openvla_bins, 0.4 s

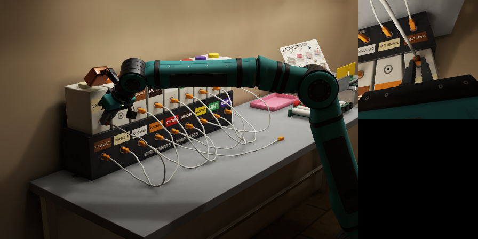R -244 0 1650, -48 60 64, -66 23 -71, 14. Camera 700, -2 -95 -30

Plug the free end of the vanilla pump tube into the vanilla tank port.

123 127 132 129 128 129 0
